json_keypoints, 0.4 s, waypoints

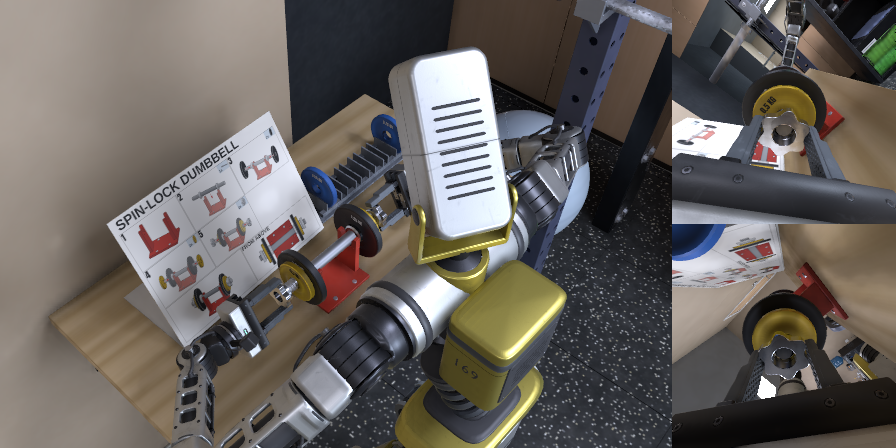R 346 -174 95, -3 100 0, -50 -2 -87, 51. L 336 118 96, 3 -100 0, -46 -1 -89, 51. Base. Camera -318 631 1228, 47 -48 -75, -71 -70 0
{"right": {"points": [349.7, -293.7, 95.4, 364.1, -173.2, 125.7, 328.8, -174.3, 64.3]}, "left": {"points": [333.0, 238.2, 95.3, 320.2, 117.7, 64.1, 352.8, 118.8, 126.9]}, "base": [0.0, 0.0, 0.000]}

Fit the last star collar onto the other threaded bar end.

{"right": {"points": [348.1, -295.0, 94.5, 348.7, -175.1, 137.7, 341.2, -175.0, 52.2]}, "left": {"points": [333.8, 238.8, 95.3, 303.6, 117.8, 69.1, 371.1, 119.9, 121.9]}, "base": [-0.1, 0.0, 0.000]}
